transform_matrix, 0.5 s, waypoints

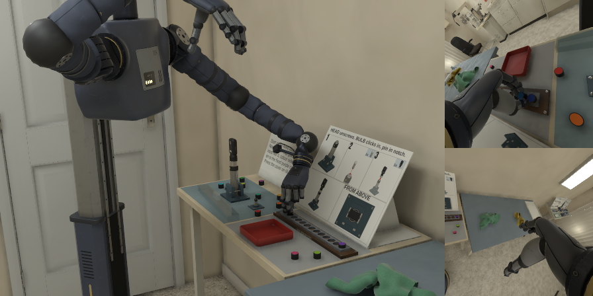R 449 -285 604, 0 0 -100, 100 0 0, 96, tips 15 -12 123, 21 106 124, 4 106 125, -13 107 122, -28 104 102. L 448 262 42, 0 -3 -100, 13 99 -3, 12, tips 16 -35 123, 24 -62 125, 6 -62 125, -10 -43 56, -22 -42 51. Base. Camera 944 -1421 705, -38 89 -25, 92 39 -4
right matrix: 0.000 1.000 0.000 0.449 1.000 0.000 0.000 -0.285 0.000 0.000 -1.000 0.604; gripper: 0.096; thumb: 0.015 -0.012 0.123; index: 0.021 0.106 0.124; middle: 0.004 0.106 0.125; ring: -0.013 0.107 0.122; little: -0.028 0.104 0.102
left matrix: -0.992 0.130 -0.002 0.448 0.130 0.991 -0.034 0.262 -0.003 -0.034 -0.999 0.042; gripper: 0.012; thumb: 0.016 -0.035 0.123; index: 0.024 -0.062 0.125; middle: 0.006 -0.062 0.125; ring: -0.010 -0.043 0.056; little: -0.022 -0.042 0.051
base: 0.000 0.000 0.000

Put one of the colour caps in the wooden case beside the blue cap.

right matrix: 0.000 1.000 -0.001 0.449 1.000 0.000 0.000 -0.285 0.000 -0.001 -1.000 0.604
left matrix: -0.992 0.129 -0.001 0.449 0.129 0.991 -0.033 0.262 -0.004 -0.033 -0.999 0.037; gripper: 0.000; thumb: 0.017 -0.052 0.117; index: 0.022 -0.052 0.122; middle: 0.006 -0.053 0.121; little: -0.021 -0.041 0.051
